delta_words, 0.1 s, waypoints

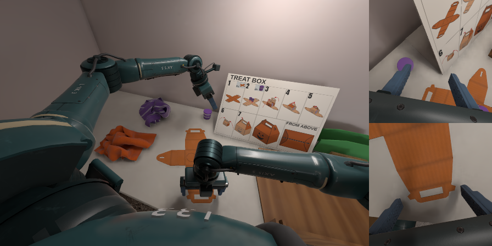R 58 472 181, 1 100 0, 100 -1 1, 110. L 129 352 542, 48 87 9, 19 -1 -98, 72. Base. Camera 510, 0 67 74, 100 0 0

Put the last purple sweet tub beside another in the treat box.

R tipaway 0 L right 6 down 7 away 30 tipaway 1 cw 1 B500500500
